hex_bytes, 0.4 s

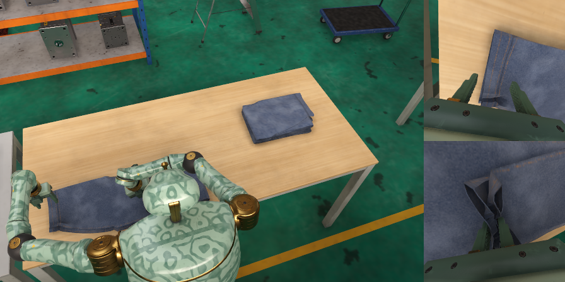R -265 1400 767, 32 94 11, 89 -33 30, 17. L -700 1366 703, 9 100 3, 94 -9 33, 66. Base. Camera 1437, 2 79 62, 100 -2 0

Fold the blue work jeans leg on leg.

7FD7737F2A478027E7828800800800800800800678800800800
